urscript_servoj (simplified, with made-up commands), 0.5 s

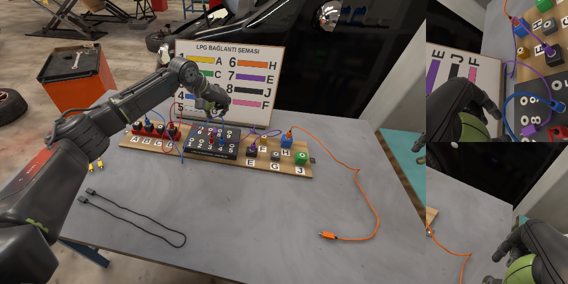R joints 104 81 -93 106 79 -64 42, 493 -392 1038, 4 17 -98, 99 -17 1, 11, tips 15 29 125, 15 65 125, 6 44 74, -10 40 66, -22 39 59. L joints 74 27 -64 68 75 -63 -30, 649 123 948, 19 12 -97, -51 86 1, 12, tips 15 -28 124, 15 -66 125, 6 -44 74, -10 -40 66, -21 -39 60. Torso joints 406. Base. Head 12 45. Camera 102 15 1377, 69 15 -71, 21 -98 0
right: servoj([1.8098, 1.4079, -1.6285, 1.8566, 1.3813, -1.1116, 0.7293])
right: rq_move(226)
right: set_thumb([0.015, 0.029, 0.125])
right: set_index([0.015, 0.065, 0.125])
right: set_middle([0.006, 0.044, 0.074])
right: set_ring([-0.010, 0.040, 0.066])
right: set_little([-0.022, 0.039, 0.059])
left: servoj([1.2967, 0.4771, -1.1218, 1.1786, 1.3093, -1.0940, -0.5188])
left: rq_move(223)
left: set_thumb([0.015, -0.028, 0.124])
left: set_index([0.015, -0.066, 0.125])
left: set_middle([0.006, -0.044, 0.074])
left: set_ring([-0.010, -0.040, 0.066])
left: set_little([-0.021, -0.039, 0.060])
set_torso([0.406])
set_base([0.000, 0.000, 0.0000])
set_head([0.2114, 0.7902])

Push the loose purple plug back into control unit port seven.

right: set_thumb([0.015, 0.028, 0.125])
right: set_ring([-0.010, 0.041, 0.066])
right: set_little([-0.021, 0.039, 0.060])
left: servoj([1.2347, 0.4809, -1.1004, 1.1530, 1.3905, -1.0818, -0.7309])
left: rq_move(224)
left: set_thumb([0.016, -0.028, 0.124])
set_base([0.000, 0.000, -0.0005])
set_head([0.2103, 0.7902])
